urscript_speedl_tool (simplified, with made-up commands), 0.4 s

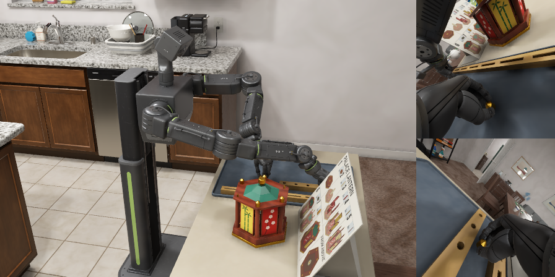R 452 954 1491, 10 99 -3, 97 -10 -23, 9, tips 13 29 104, 20 52 105, 5 50 104, -8 34 50, -17 32 46. L 205 949 1622, -1 100 0, -59 0 80, 10, tips 13 -29 104, 20 -52 105, 6 -51 105, -8 -34 52, -18 -33 48. Base. Camera 979, -1 43 90, 100 2 0

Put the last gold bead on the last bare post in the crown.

right: speedl(in_tool([0.005, -0.100, -0.159, -0.01, 0.03, -0.34]), a=5)
right: rq_move(255)
right: set_thumb([0.000, 0.000, 0.000])
right: set_index([0.000, 0.000, 0.000])
right: set_middle([0.000, 0.000, 0.000])
right: set_ring([-0.001, 0.001, -0.003])
right: set_little([-0.001, 0.001, -0.002])
left: speedl(in_tool([-0.094, 0.035, -0.188, 0.00, 0.00, -0.12]), a=5)
left: rq_move(255)
left: set_thumb([0.000, 0.000, 0.000])
left: set_index([0.000, 0.000, 0.000])
left: set_middle([0.000, 0.000, 0.000])
left: set_ring([0.000, 0.000, -0.005])
left: set_little([-0.001, 0.000, -0.003])
set_base([0.000, 0.000, 0.000])
